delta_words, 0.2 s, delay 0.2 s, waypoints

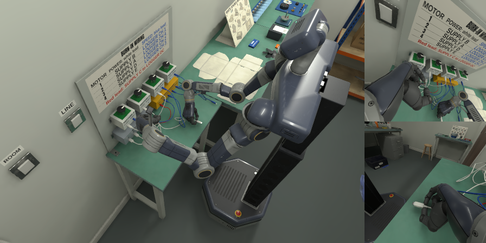R 117 1198 865, 42 89 -19, -38 -1 -92, 1, tips 17 34 107, 20 56 108, 6 44 64, -10 40 58, -21 40 52. L -112 846 643, 37 49 79, 93 -26 -27, 11, tips 17 -29 106, 17 -65 108, 7 -44 74, -10 -40 66, -22 -39 60. Base. Camera 1216, 2 81 59, 100 -2 0

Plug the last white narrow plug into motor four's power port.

R right 2 up 17 away 3 tipaway 1 cw 6 close 1t501507497i500493496m500500499r499500500l500501499 L right 0 open 1t500500500i500500500m500500499r500500500l500500500 B500500500
